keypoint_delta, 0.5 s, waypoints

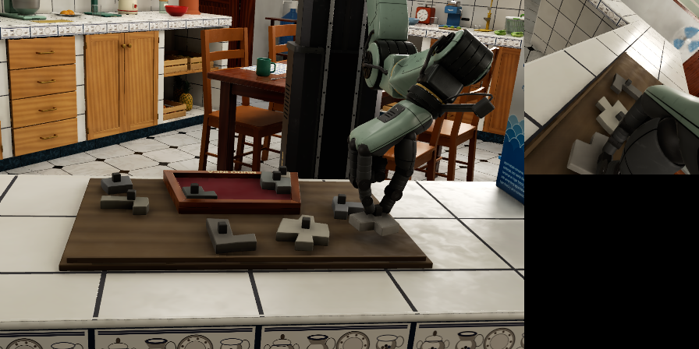R 203 345 944, 0 100 -1, -98 0 -21, 0, tips 19 40 148, 22 67 151, 8 52 79, -13 50 71. Base. Camera 1325, 2 31 95, 100 -6 0

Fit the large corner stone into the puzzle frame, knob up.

R398468557505499507505499485t501508498i501490497m500501498r500502497 B500500500
